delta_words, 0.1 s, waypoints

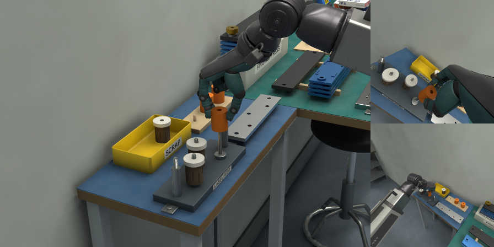R 50 460 947, 0 100 0, -87 0 48, 23, tips 15 28 122, 24 67 123, 6 65 123, -8 28 64, -17 31 56. Base. Camera 575, -2 45 89, 100 4 0

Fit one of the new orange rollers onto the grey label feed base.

R right 1 down 6 near 1 tipaway 0 close 16t501518494i498490498m500491496r500500498l501500501 B500500500
